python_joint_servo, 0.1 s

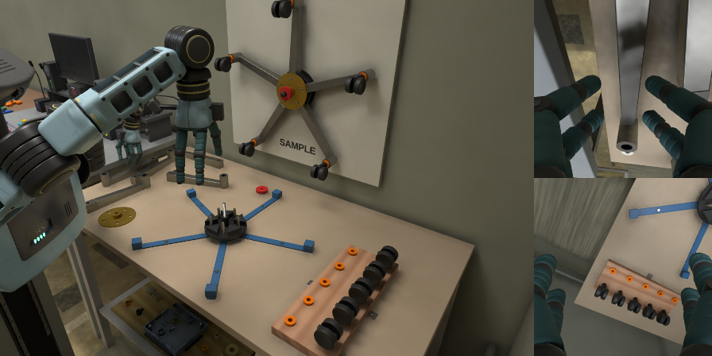R joints 130 -13 -99 28 -55 115 136, 474 35 397, 0 0 -100, 0 100 0, 112, tips 19 -66 131, 19 66 131, -19 66 131, -19 -66 131. L joints 83 141 -96 74 -90 93 -96, -79 690 72, -20 -15 -97, 86 -49 -11, 38, tips 19 27 131, 19 -27 131, -19 -27 131, -19 27 131. Torso joints 622. Base. Camera 711 -611 715, -14 87 -46, 99 15 -1
right.servo_j([2.267, -0.232, -1.720, 0.488, -0.953, 2.015, 2.382])
right.gripper.move(0.112)
right.move_thumb(0.019, -0.066, 0.131)
right.move_index(0.019, 0.066, 0.131)
right.move_middle(-0.019, 0.066, 0.131)
right.move_ring(-0.019, -0.066, 0.131)
left.servo_j([1.452, 2.459, -1.682, 1.296, -1.563, 1.631, -1.680])
left.gripper.move(0.038)
left.move_thumb(0.019, 0.027, 0.131)
left.move_index(0.019, -0.027, 0.131)
left.move_middle(-0.019, -0.027, 0.131)
left.move_ring(-0.019, 0.027, 0.131)
torso.move(0.622)
base.move(0.000, 0.000, 0.000)

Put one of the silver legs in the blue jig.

left.servo_j([1.478, 2.467, -1.685, 1.237, -1.495, 1.683, -1.745])
